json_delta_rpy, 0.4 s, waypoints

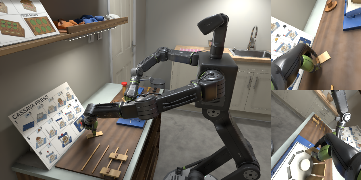R 464 49 112, 3 8 -100, 2 100 8, 4, tips 16 33 124, 16 59 126, 6 45 63, -10 42 56, -22 42 51. L 632 268 33, 0 0 -100, -64 77 0, 14, tips 15 -26 124, 15 -67 125, 7 -44 74, -10 -40 66, -21 -39 60. Base. Camera 161 1078 699, 25 -88 -40, -96 -27 0

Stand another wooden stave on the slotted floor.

{"right": {"position": {"x": -0.1, "y": -0.2, "z": 37.5}, "rotation": {"roll": 0.0, "pitch": -0.2, "yaw": 0.5}, "grip": 0.12, "thumb": {"thumb_x": -0.5, "thumb_y": -5.1, "thumb_z": 0.0}, "index": {"index_x": -1.0, "index_y": 6.3, "index_z": -0.1}, "middle": {"middle_x": 0.0, "middle_y": -1.2, "middle_z": 7.9}, "ring": {"ring_x": 0.0, "ring_y": -1.9, "ring_z": 7.6}, "little": {"little_x": 1.1, "little_y": -2.5, "little_z": 5.4}}, "left": {"position": {"x": 0.0, "y": -0.3, "z": -3.2}, "rotation": {"roll": 0.0, "pitch": -0.1, "yaw": 0.0}, "grip": 0.09, "thumb": {"thumb_x": 0.0, "thumb_y": -4.0, "thumb_z": 0.0}, "index": {"index_x": 0.0, "index_y": 4.9, "index_z": 0.0}, "middle": {"middle_x": 0.0, "middle_y": -0.1, "middle_z": 0.2}, "ring": {"ring_x": 0.0, "ring_y": -0.8, "ring_z": -0.7}, "little": {"little_x": 0.4, "little_y": 0.0, "little_z": 0.2}}, "base": {"forward": 0.0, "left": -0.1, "turn_left": 0.0}}
